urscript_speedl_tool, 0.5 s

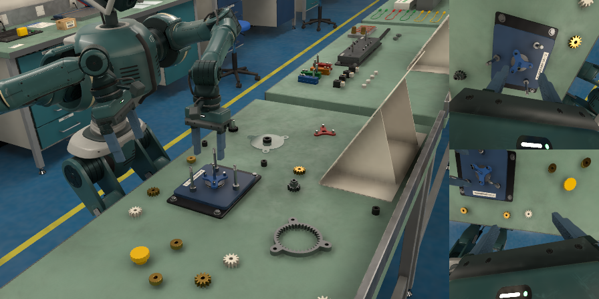R -253 475 957, 21 98 -4, -19 0 -98, 110. L -76 558 1052, -4 99 -9, -86 1 52, 61. Base. Camera 669, -3 46 89, 100 6 0

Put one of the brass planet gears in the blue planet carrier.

speedl(in_tool([-0.007, -0.022, 0.035, -0.02, -0.06, 0.05]), a=5) # right
rq_move(93) # right
speedl(in_tool([-0.037, 0.015, -0.010, 0.01, 0.00, -0.10]), a=5) # left
rq_move(113) # left
set_base([0.000, 0.000, 0.000])
